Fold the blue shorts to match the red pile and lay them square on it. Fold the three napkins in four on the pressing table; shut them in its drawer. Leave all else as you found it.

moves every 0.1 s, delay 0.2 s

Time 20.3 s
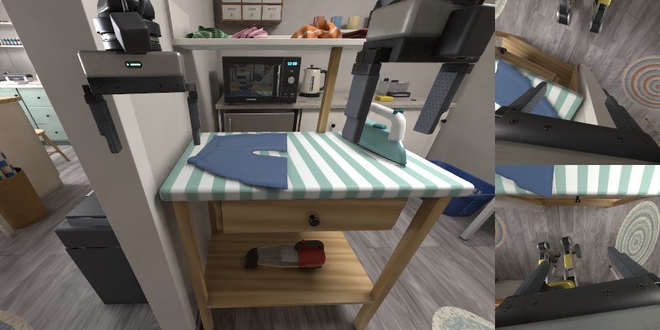C529 R543519308500600500597500526110e599483266 L461527319500600500403500474110e415486265 E485529

hold
E501490
E504464
E508433
E511409
E512405
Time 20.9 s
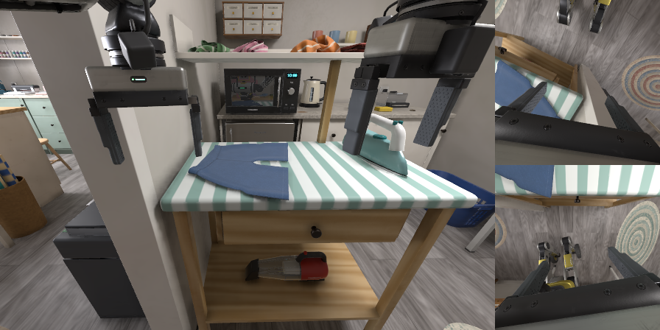C524 R544520307500600500597500525110e599485265 L461529319500600500403500475110e416488265 E485524

E510424
hold
hold
hold
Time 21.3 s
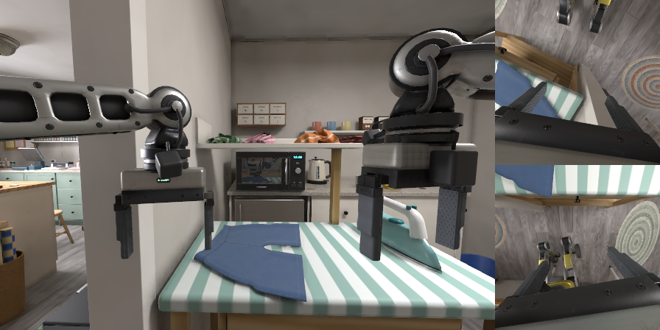C502 R548530304500600500598500520110e601494260 L466538320500600500402500480110e417497268 E488502

hold
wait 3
R500499500 L500499500
R500497500e500497500 L500497500e500497500
R500492500e500492500 L500492500e500492500
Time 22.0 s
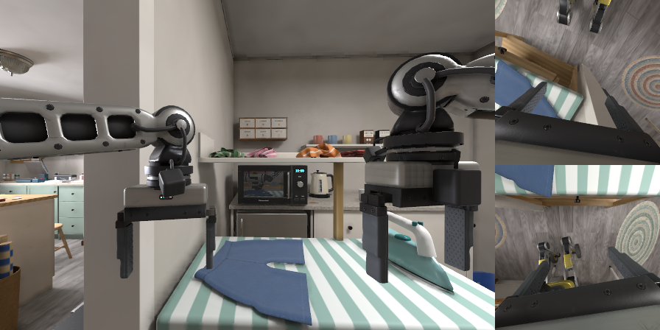C500 R548530304500600500598500520110e601495259 L466539320500600500402500480110e418498269 E489500

R500487500e500487500 L500487500e500487500
R500483500e500483500 L500483500e500483500
R500480500e500480500 L500480500e500480500
R500476500e499478500 L500476500e501478500
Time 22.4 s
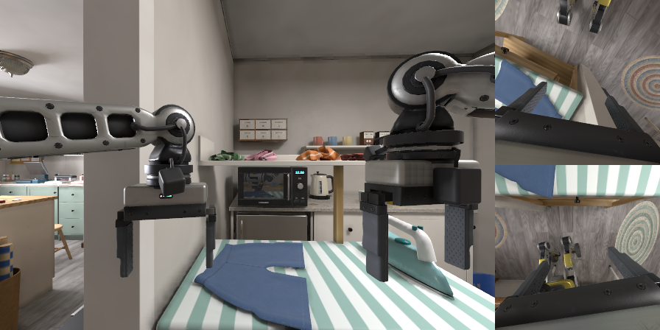C500 R548530304500600500598500520110e601496259 L466539320500600500402500480110e418499269 E489500

R500475500e499478500 L500475500e501478500
R500477500e499478500 L500477500e501479500
R500479500e499479500 L500479500e500479500
R500480500e500480500 L500480500e500479500
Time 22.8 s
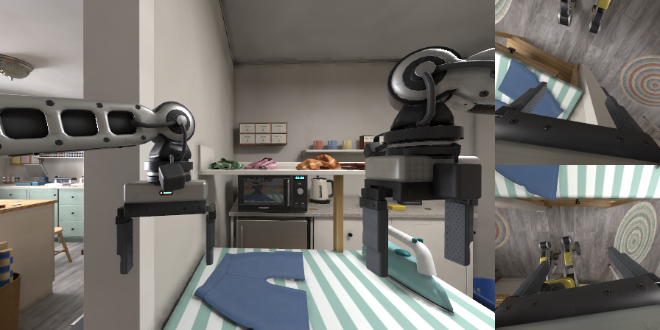C500 R548529304500600500598500520110e601496259 L466538320500600500402500480110e418499269 E489500

R500480500e500480500 L500480500e500480500
R500481500e500480500 L500481500e500480500
R500480500e500480500 L500480500e500480500
R500480500e500480500 L500480500e500480500
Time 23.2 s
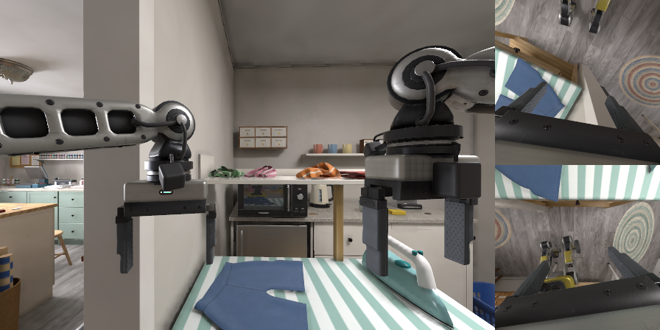C500 R548529304500600500598500520110e600496259 L466537320500600500402500480110e418499269 E489500

R500480500e500480500 L500479500e500480500
R500481500e500480500 L500480500e500480500
R500481500e500480500 L500481500e500480500
R500480500e500480500 L500481500e500480500
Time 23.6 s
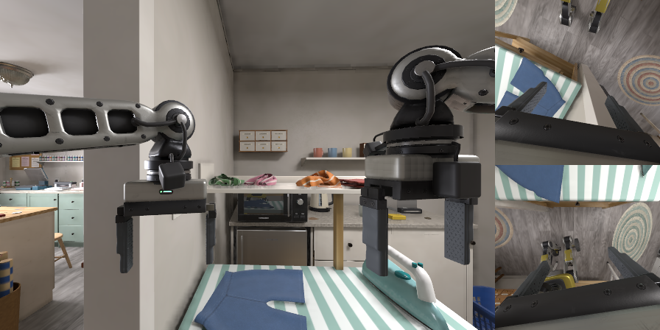C500 R548529304500600500598500520110e600496259 L466537320500600500402500480110e418499269 E489500

R500481500e500480500 L500481500e499480500
R500480500e500480500 L500480500e500480500
R500480500e500480500 L500480500e500480500
R500480500e500480500 L500480500e500480500
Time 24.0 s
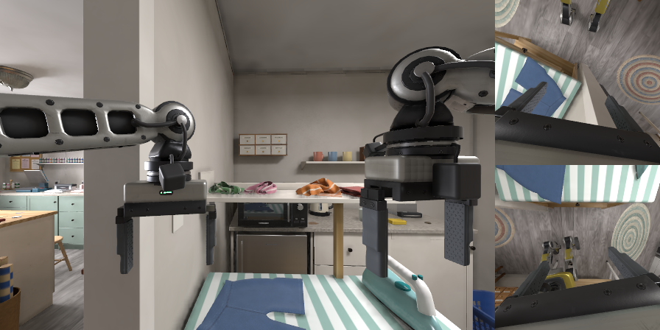C500 R548529304500600500598500520110e601496259 L466538320500600500402500480110e418499269 E489500

R500480500e500480500 L500480500e500480500
R500480500e500480500 L500481500e500480500
R500480500e500480500 L500480500e500480500
R500480500e500480500 L500480500e500480500
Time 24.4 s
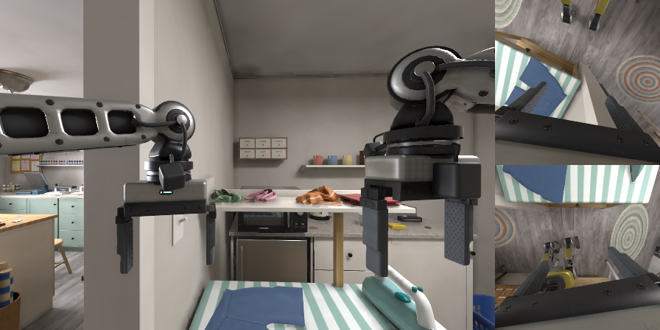C500 R548529304500600500598500520110e600496259 L466538320500600500402500480110e418499269 E489500

R500481500e500480500 L500480500e500480500
R500482500e501481500 L500482500e499481500
R500485500e502482501 L500485500e498482501
R500489500e502486501 L500489500e498485501
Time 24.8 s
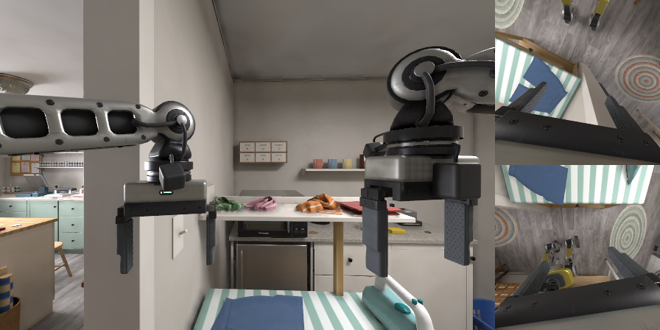C500 R548529304500600500598500520110e600496259 L466538320500600500402500480110e418499269 E489500

R500494500e501492500 L500494500e499491500
hold
R500499500
hold
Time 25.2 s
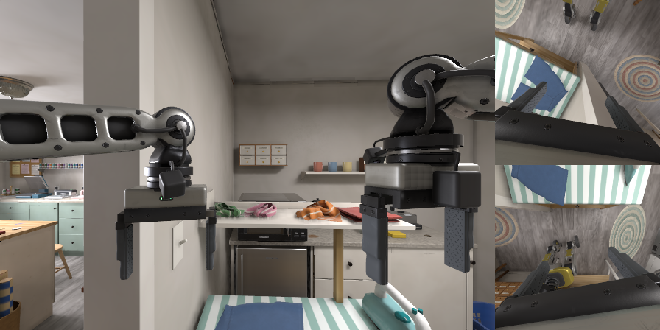C500 R548531304500600500598500520110e601496259 L466540320500600500402500480110e418498269 E489500

hold
L500499500
E498505
E492526
E483555
E476579
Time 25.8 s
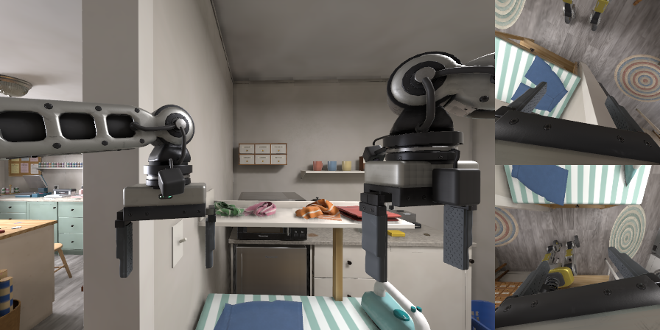C501 R548530304500600500598500520110e601495260 L466539320500600500402500480110e417498268 E488501

E474584
E479566
hold
hold
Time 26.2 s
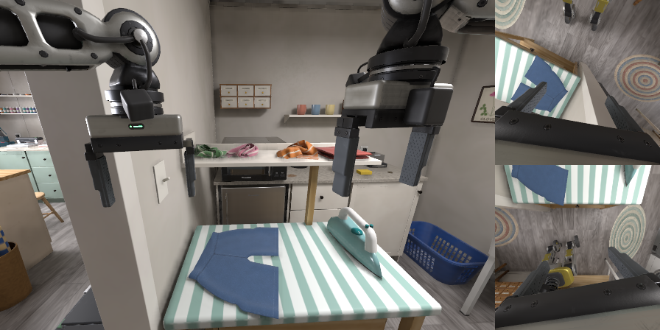C519 R540523309500600500596500530110e597487269 L457531317500600500404500470110e414490261 E483519

hold
hold
hold
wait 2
E502508
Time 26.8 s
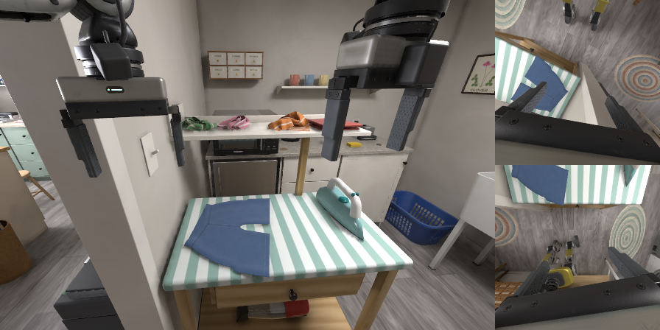C524 R538520310500600500595500532110e596485273 L454529316500600500405500468110e413488259 E481524

E508531
E515564
E522596
E527617
E528622
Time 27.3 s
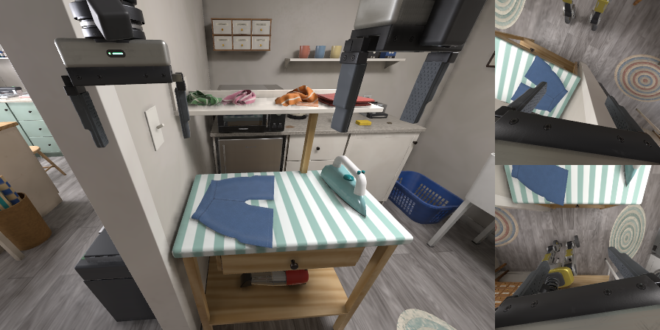C533 R541517310500600500596500529110e598481270 L458525319500600500404500471110e414484263 E483534

E525609
E519581
hold
hold
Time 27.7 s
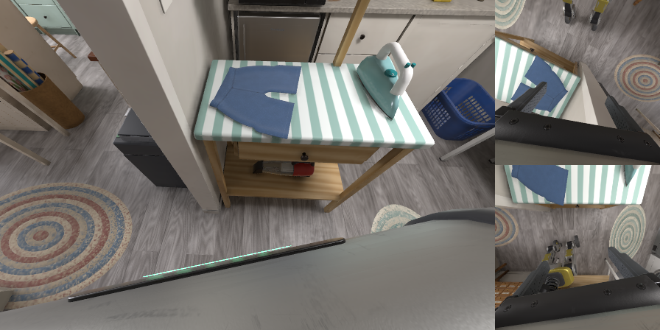C562 R550507311500600500599500517110e602472265 L469516330500600500401500483110e419474280 E490562

hold
hold
hold
hold
hold
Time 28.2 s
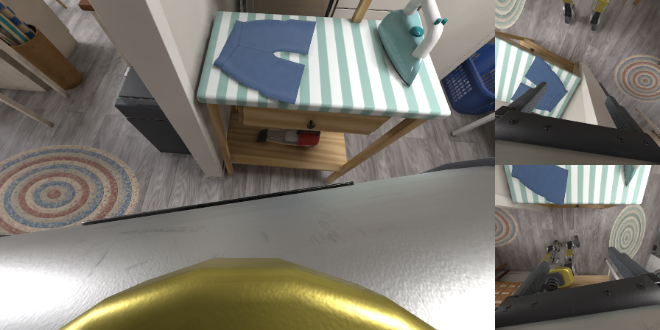C569 R552505312500600500599500514110e603470265 L471514333500600500401500486110e420473284 E491569

B500500498
B500500492
B500500481
B500500469
R501500500 L501500500 B500500459
B500500449
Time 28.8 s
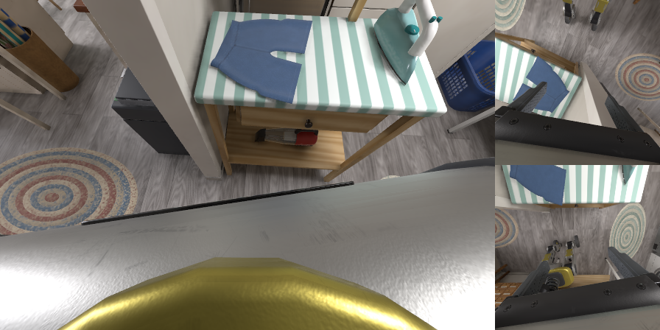C569 R552505312500600500599500514110e603470264 L471514333500600500401500486110e420473284 E491569

R501500499 L501500500 B500500441
B500500435
L501500500 B500500429
B500500425
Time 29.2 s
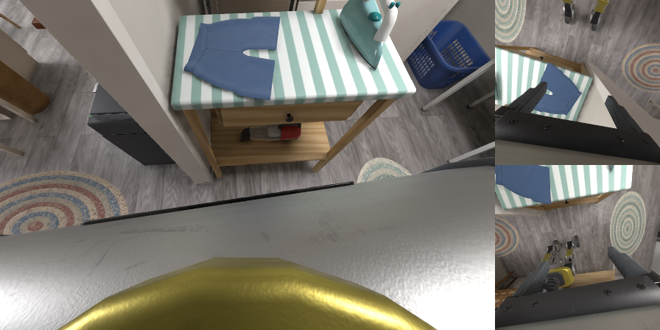C569 R552505312500600500599500514110e603470264 L472514333500600500401500486110e420473284 E491569

B500500424
B500500424
B500500425
B500500428
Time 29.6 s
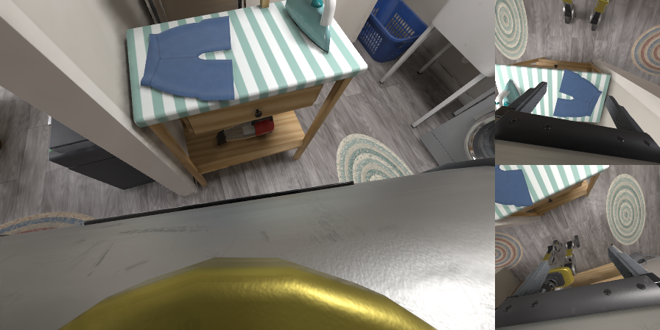C569 R553505312500600500599500514110e603470264 L472514333500600500401500486110e420473284 E491569

B500500433
B500500440
B500500447
B500500456
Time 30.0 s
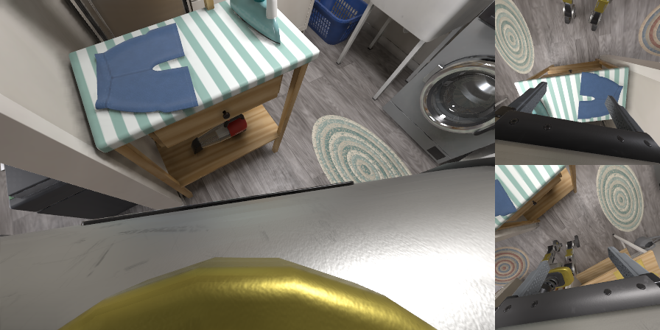C569 R552505312500600500599500514110e603470264 L472514333500600500401500486110e420473284 E491569

B500500467
L499500500 B500500478
R499500501 B500500489
hold
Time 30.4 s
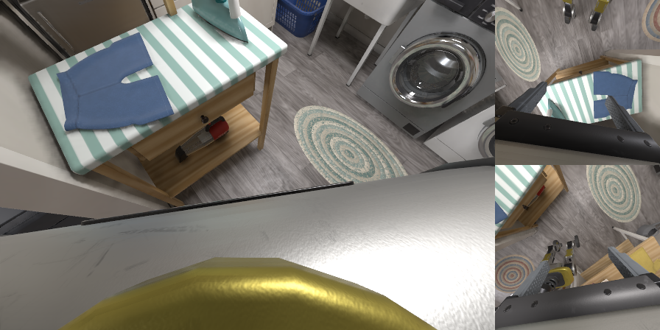C569 R552505312500600500599500514110e603470264 L472514333500600500401500486110e420473284 E491569

L499500500
hold
hold
hold
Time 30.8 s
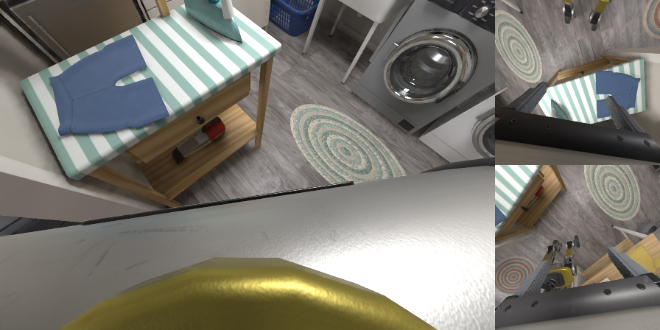C569 R552505312500600500599500514110e603470264 L471514333500600500401500486110e420473284 E491569

hold
R499501501500500502500
R498502503501501504500
R497504504501502506500
R496505506501502509500e507507497
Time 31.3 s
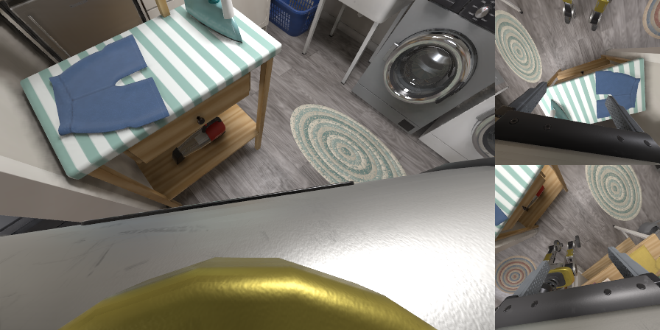C569 R552506313498600500599502514110e603471265 L471514333500600500401500486110e420473284 E491569

R494506508502503512500e509509496
R492506510502504515500e511512496
R491507512502505517500e513514497
R490506514503505519500e515517496
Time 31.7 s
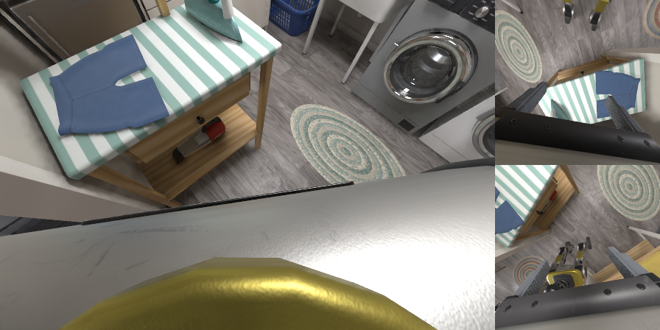C569 R550508316483598503598517510110e606474264 L471514333500600500401500486110e420473284 E491569

R489504515504506521500e516521496
R488503517503508524500e516524496
R487501520503509526500e516526497
R488498522503510528500e515529498
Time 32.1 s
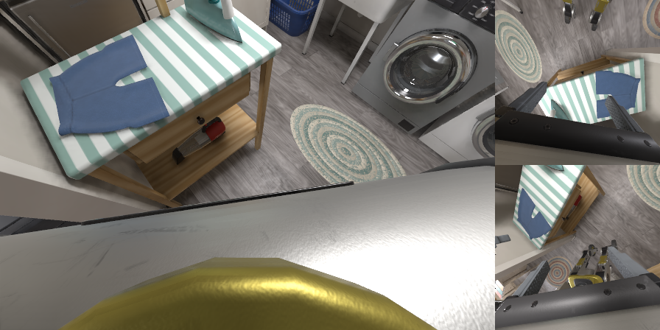C569 R545510322454588510589546503110e612481262 L471514333500600500401500486110e420473284 E491569

R489496524502511529500e515532498
R490494526502512531500e514535499
R493492528501514532500e512537500
R496491529500515533500e510539501
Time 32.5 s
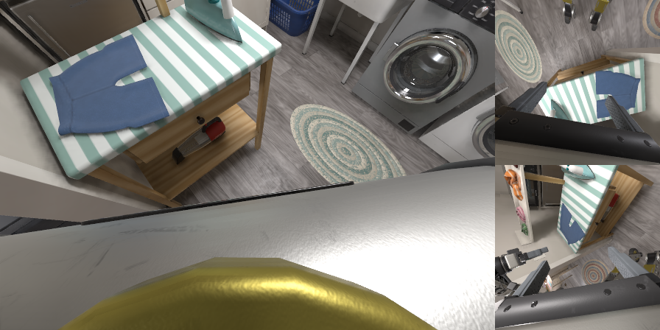C569 R540509332424561523561579493110e619494261 L471514333500600500401500486110e420473284 E491569

R499492531498516533500e508542503
R502494532497516533500e505542505
R505497533495517533500
R507501533493518533500
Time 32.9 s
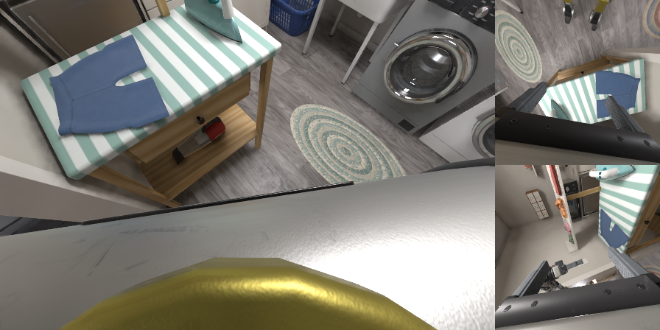C569 R538506345411518542512598483110e623511262 L471514333500600500401500486110e420473284 E491569

R507507533490518532500
R506514531488517531500
R504522529486516529500
R500529526483516527500
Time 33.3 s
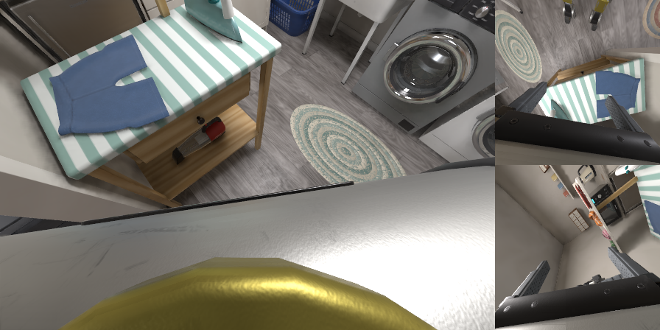C569 R541508360425483564459588475110e623530265 L471514333500600500401500486110e420473284 E491569

R494534521481515525500e481539515
R489539516480513523500e478540515
R486542512479512519500e477532516
R487539509477512517500e479523516
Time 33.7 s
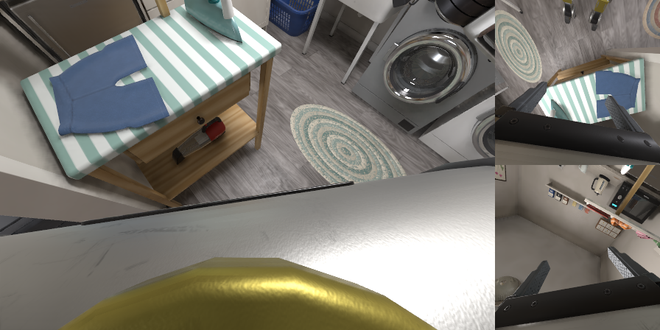C569 R540521370451478584422555470110e616548272 L471514333500600500401500486110e420473284 E491569

R492537507475511514500e483515515
R500536505474511511500
R507535503473511508500
R512532499473511505500
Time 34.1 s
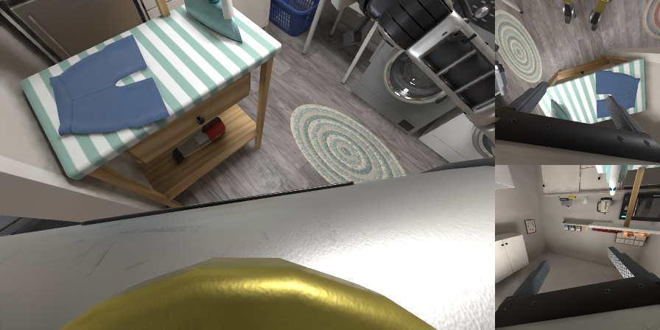C569 R535538374470501595407523471110e607560279 L471514333500600500401500486110e420473284 E491569

R514531494473510503500
R513529489474509502500
R512526485475507501500
R510522482477505499500
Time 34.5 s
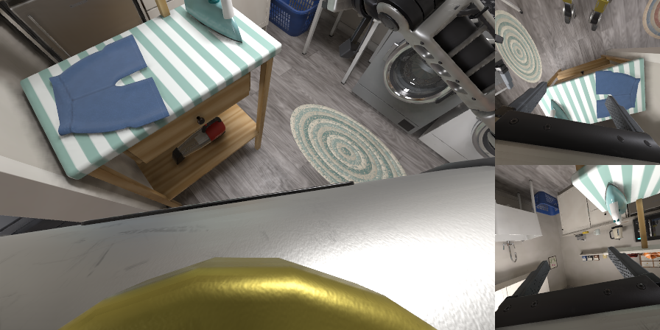C569 R540553372484537591402505480110e605558284 L471514333500600500401500486110e420473284 E491569

R508518481479503498500
R507514481482502498500
R506510482484501498500
R506507484487500498500
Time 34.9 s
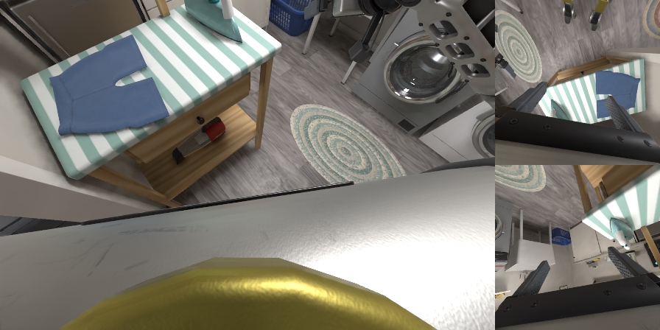C569 R544562364490566575401501486110e605554287 L471514333500600500401500486110e420473284 E491569

R505504487489500499500e504491502
R504503489491500499500
R503502491494499499500
R502501493496499500500
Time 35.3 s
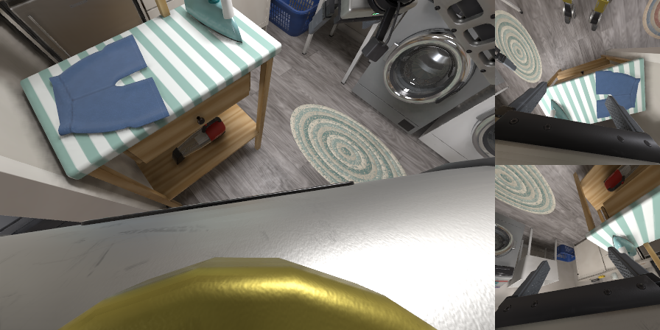C569 R547564358492579561401500487110e606551288 L471514333500600500401500486110e420473284 E491569

R502500496497500500500
R501500498
hold
hold
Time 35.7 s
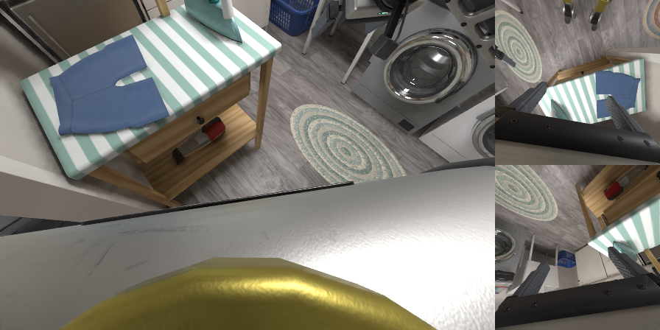C569 R547565355492582556401500486110e607550288 L471514333500600500401500486110e420473284 E491569

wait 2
L502501500500500499500
L506503500500501497500
L511505501500502494500
L516507501500502492500
L520508501500502489500e497506504
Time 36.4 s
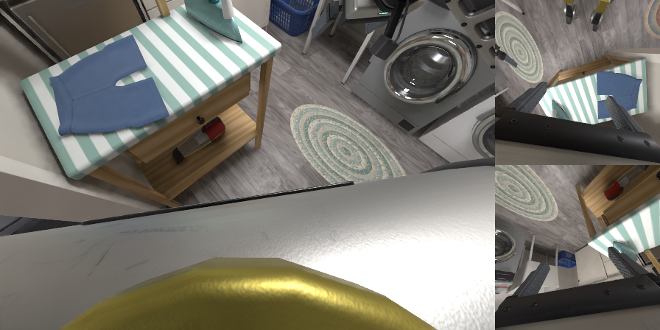C569 R548565355492582556401500486110e607550288 L473515333502600500401502486110e420473285 E491569

L524509500499502487500e496507504
L528509499499502485500e495509506
L533507498499501482500e494511506
L536505497498501480500e493513506
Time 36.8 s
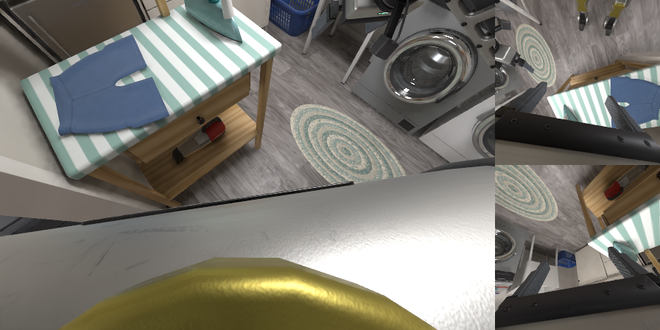C569 R547565355492582556401500486110e607550288 L481518333518598499402517489110e419476287 E491569

L538501496498500478500e493515507
L539498496497499476500e492517508
L539494496496498474500e491518508
L538488496495496473500e490519507
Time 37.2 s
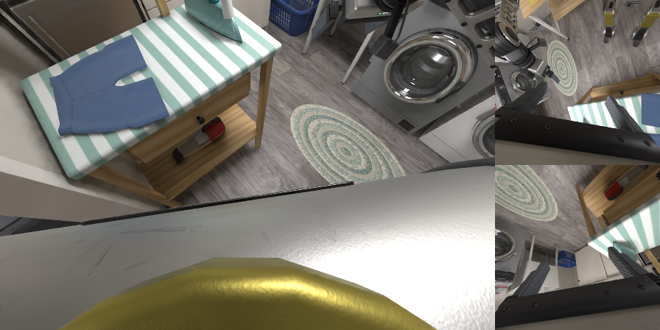C569 R547565355492582556401500486110e607550288 L497520332546589496411545490110e416482290 E491569

L536483497494494472500e490521507
L533479500493492470500e490522506
L528474503492490470500
L521471507490488470500
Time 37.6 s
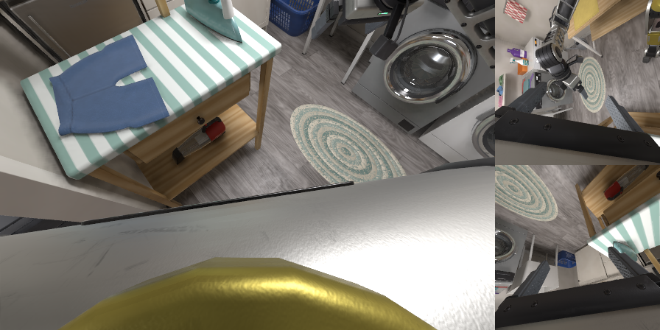C569 R547565355492582556401500486110e607550288 L514516330577563494437575481110e412490293 E491569

L513470511488486470500e489527504
L505471517487484471500e490526503
L497473521486482472500e490527502
L489477526484481473500e490529501
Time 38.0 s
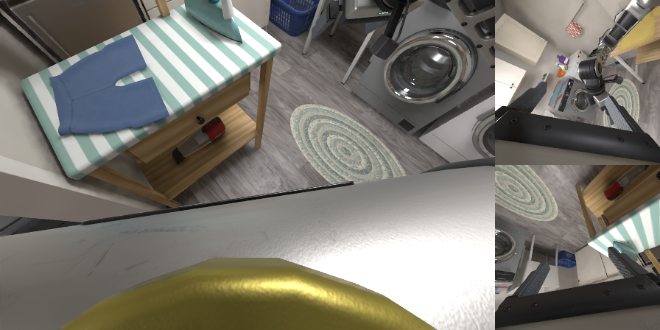C569 R547565355492582556401500486110e607550288 L524503333597523504481590460110e408501295 E491569

L481484530482480475500
L474492532480478477500
L469501532480477479500e491528497
L463510532479477481500e492530496
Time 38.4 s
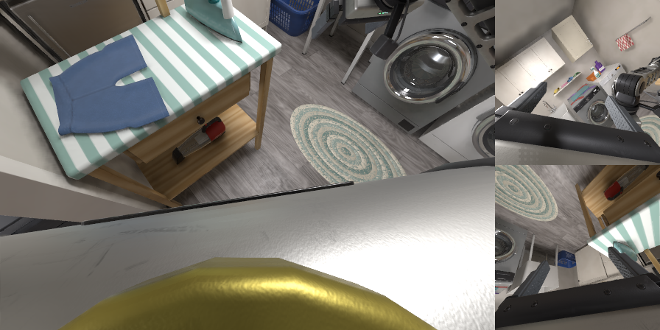C569 R547565355492582556401500486110e607550288 L519494344594487531530575441110e404512296 E491569

L460520530478477484500e493528495
L457527526477477486500e492526493
L456535521476477488500e494525493
L455541516476477491500e494524492
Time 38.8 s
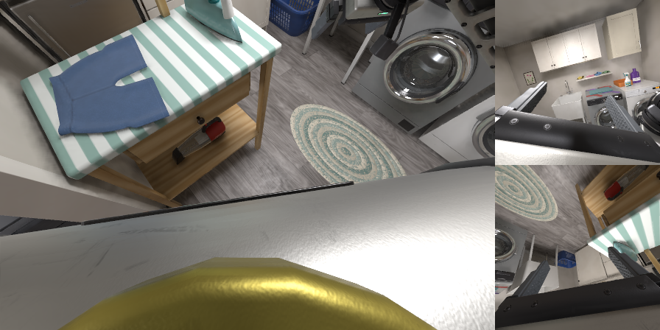C569 R547565355492582556401500486110e607550288 L504498358571479567568540439110e400524294 E491569

L456545510476479493500e494522491
L457547504476480494500e495520491
L458549498476480496500e495519491
L460549493476482498500e496518491
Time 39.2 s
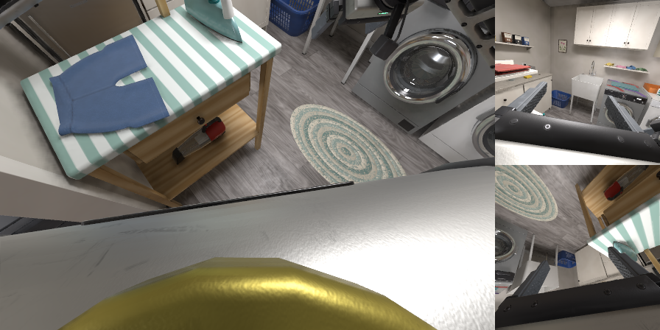C569 R547565355492582556401500486110e607550288 L484515365543500590590509458110e396535290 E491569

L462547488476484499500e497517491
L465544484477485500500e498515492
L468540481478487501500e499513492
L472536478479489501500e500512493
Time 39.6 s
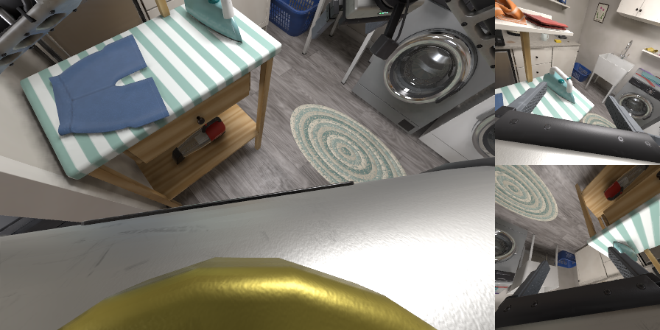C569 R547565355492582556401500486110e607550288 L466536362518533593598494483110e394543285 E491569

L475532477480490502500e499511494
L478528478482492502500e500510494
L481524479484494502500e500509494
L484520480485495502500e500507496
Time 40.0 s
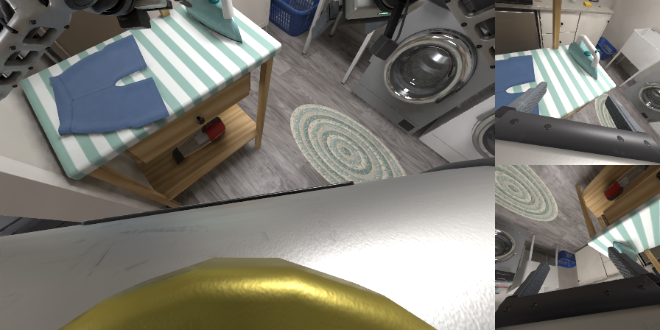C569 R547565355492582556401500486110e607550288 L453553353502562579600493503110e393549281 E491569

L487515482487496502500e500506497
L490512485490497501500e501505497
L493509488493498501500e500503497
L495506491495499501500e500502498
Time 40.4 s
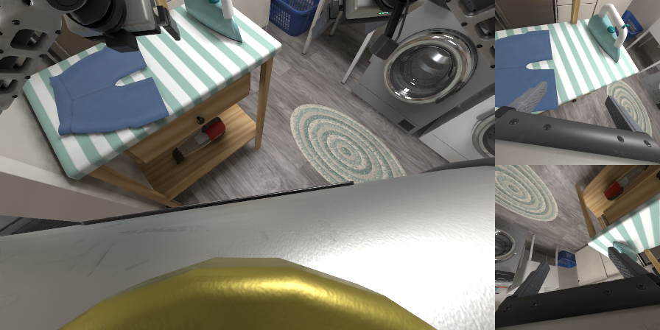C569 R547565355492582556401500486110e607550288 L446562344494578563599498512110e393553279 E491569

L497503496497499501500
L499501499
hold
hold
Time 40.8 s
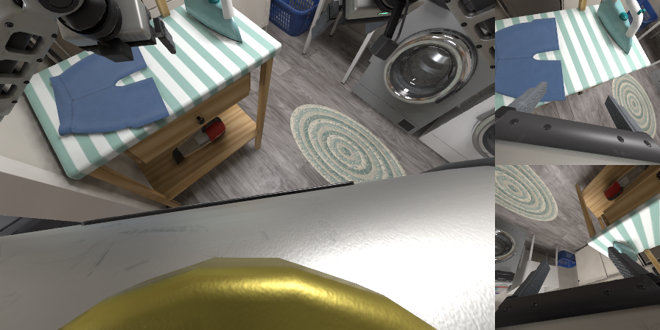C569 R547565355492582556401500486110e607550288 L444565340492582556599500514110e393554278 E491569

hold
E504491
E514467
E527434
E540402
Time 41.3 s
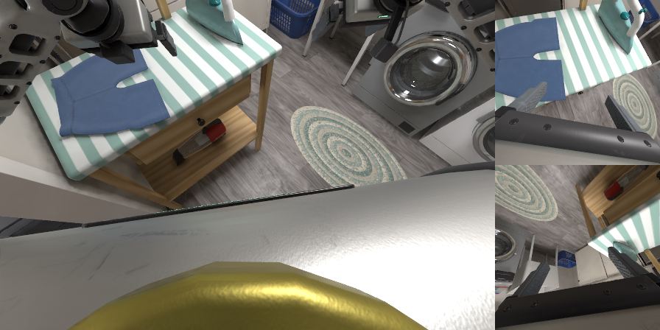C568 R549565354492582556401500487110e607550287 L444565340492582556599500514110e393554278 E492568

E549380
E552373
E549382
E539407
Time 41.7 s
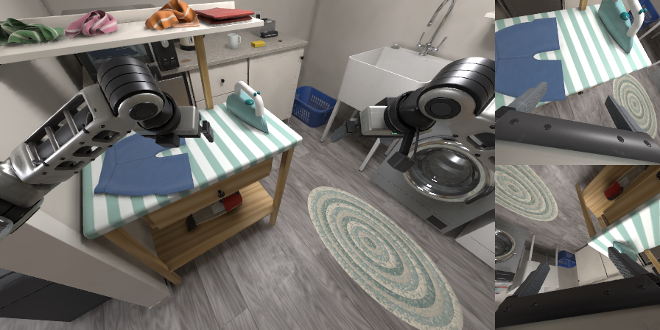C543 R568573336502582557400500504110e614557260 L463573340502582557600500497110e402561288 E502543

E524442
hold
hold
hold
